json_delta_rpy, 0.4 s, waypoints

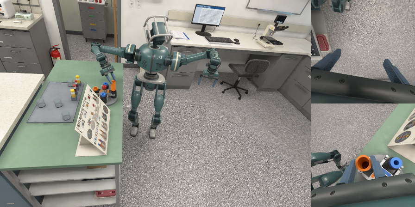R 375 -287 189, 31 54 -79, 88 -48 2, 38. L 335 473 284, 0 0 -100, 0 100 0, 110. Base. Camera 1545 81 1034, -76 1 -65, -10 99 13

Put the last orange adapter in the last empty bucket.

{"right": {"position": {"x": -1.3, "y": 1.1, "z": -25.8}, "rotation": {"roll": -0.1, "pitch": 0.0, "yaw": 0.1}, "grip": 0.25}, "left": {"position": {"x": -0.1, "y": 0.0, "z": 0.0}}, "base": {"forward": 0.2, "left": 0.1, "turn_left": 0.0}}
